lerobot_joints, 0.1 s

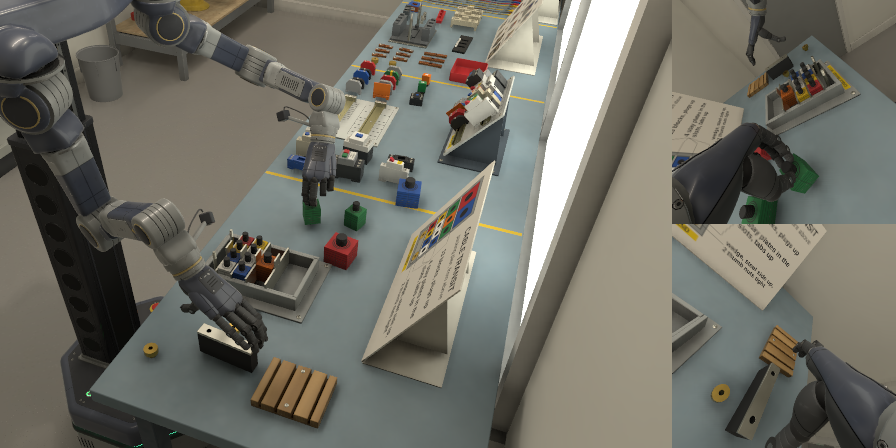R joints -15 16 38 106 -2 -83 -22, 480 -313 98, -1 -9 -100, 100 -10 0, 96, tips 15 -36 106, 21 130 107, 4 130 108, -12 131 105, -31 124 85. L joints 52 55 -81 84 83 -70 -54, 483 147 84, 0 0 -100, -21 98 0, 11, tips 15 -34 124, 24 -60 126, 6 -60 125, -10 -40 63, -21 -40 57. Torso joints 638. Base. Camera 877 -953 960, -22 74 -63, 95 32 5
{"right_j1.pos": -15.3, "right_j2.pos": 15.9, "right_j3.pos": 38.2, "right_j4.pos": 106.5, "right_j5.pos": -2.0, "right_j6.pos": -82.6, "right_j7.pos": -21.6, "right_grip.pos": 100, "right_thumb_x.pos": 14.9, "right_thumb_y.pos": -36.1, "right_thumb_z.pos": 105.8, "right_index_x.pos": 20.9, "right_index_y.pos": 129.6, "right_index_z.pos": 107.0, "right_middle_x.pos": 4.0, "right_middle_y.pos": 130.4, "right_middle_z.pos": 108.4, "right_ring_x.pos": -12.4, "right_ring_y.pos": 131.0, "right_ring_z.pos": 104.9, "right_little_x.pos": -30.7, "right_little_y.pos": 123.9, "right_little_z.pos": 84.8, "left_j1.pos": 52.1, "left_j2.pos": 55.0, "left_j3.pos": -81.4, "left_j4.pos": 83.7, "left_j5.pos": 83.5, "left_j6.pos": -70.1, "left_j7.pos": -54.5, "left_grip.pos": 12, "left_thumb_x.pos": 15.1, "left_thumb_y.pos": -33.7, "left_thumb_z.pos": 124.1, "left_index_x.pos": 24.0, "left_index_y.pos": -59.6, "left_index_z.pos": 125.6, "left_middle_x.pos": 6.0, "left_middle_y.pos": -60.0, "left_middle_z.pos": 125.2, "left_ring_x.pos": -10.2, "left_ring_y.pos": -40.0, "left_ring_z.pos": 62.9, "left_little_x.pos": -21.1, "left_little_y.pos": -39.6, "left_little_z.pos": 56.7, "t1.pos": 637.8, "forward.pos": 0.0, "left.pos": 0.0, "turn_left.pos": 0.0}

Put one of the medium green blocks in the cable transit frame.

{"right_j1.pos": -15.3, "right_j2.pos": 16.0, "right_j3.pos": 38.2, "right_j4.pos": 106.6, "right_j5.pos": -2.0, "right_j6.pos": -82.7, "right_j7.pos": -21.7, "right_grip.pos": 100, "right_thumb_x.pos": 15.0, "right_thumb_y.pos": -35.6, "right_thumb_z.pos": 106.5, "right_index_x.pos": 20.8, "right_index_y.pos": 129.5, "right_index_z.pos": 107.1, "right_middle_x.pos": 4.0, "right_middle_y.pos": 130.2, "right_middle_z.pos": 108.1, "right_ring_x.pos": -12.3, "right_ring_y.pos": 131.2, "right_ring_z.pos": 104.8, "right_little_x.pos": -30.8, "right_little_y.pos": 124.5, "right_little_z.pos": 84.1, "left_j1.pos": 51.7, "left_j2.pos": 59.4, "left_j3.pos": -78.8, "left_j4.pos": 87.8, "left_j5.pos": 85.8, "left_j6.pos": -72.7, "left_j7.pos": -48.5, "left_grip.pos": 0, "left_thumb_x.pos": 15.9, "left_thumb_y.pos": -41.0, "left_thumb_z.pos": 121.9, "left_index_x.pos": 23.6, "left_index_y.pos": -55.2, "left_index_z.pos": 124.4, "left_middle_x.pos": 5.9, "left_middle_y.pos": -56.9, "left_middle_z.pos": 124.0, "left_ring_x.pos": -10.2, "left_ring_y.pos": -40.0, "left_ring_z.pos": 60.2, "left_little_x.pos": -20.6, "left_little_y.pos": -39.5, "left_little_z.pos": 54.8, "t1.pos": 637.1, "forward.pos": 0.0, "left.pos": -0.1, "turn_left.pos": 0.0}
